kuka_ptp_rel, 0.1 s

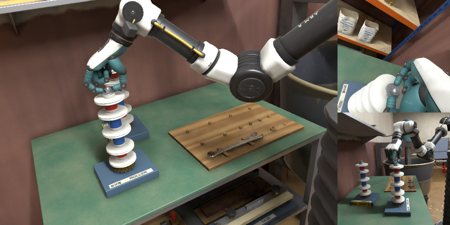R joints 39 21 92 24 -94 -5, 581 -348 270, -2 -1 -100, 99 12 -2, 12, tips 18 28 106, 18 66 107, 6 44 66, -10 41 58, -22 40 52. Torso joints 412. Base. Camera 394 327 544, 5 -89 -46, -99 0 -10

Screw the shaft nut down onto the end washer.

PTP_REL {A1 3.40, A2 0.67, A3 -5.64, A4 6.26, A5 -2.67, A6 -11.25}
GRIP(12.8)
SET_middle({middle_x 0.0, middle_y 0.0, middle_z 3.9})
SET_ring({ring_x 0.1, ring_y -1.0, ring_z 0.9})
SET_little({little_x 0.1, little_y -0.9, little_z 0.3})
